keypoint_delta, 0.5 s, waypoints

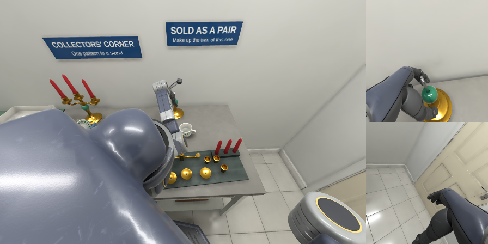R 494 471 -151, 0 100 0, 82 0 57, 96, tips 15 -12 123, 21 106 124, 4 106 125, -13 107 122, -28 104 102. L -58 550 721, 37 92 10, 32 -2 -95, 60, tips 15 -9 124, 24 -84 126, 7 -84 125, -10 -41 65, -21 -39 59. Base. Head 55 46. Camera 664, 0 72 69, 100 0 0

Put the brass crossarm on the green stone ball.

R500500500500500500500500500 L484472495502501496499501505t500500500i500500500m500500500r500500501l500499501 B500500500
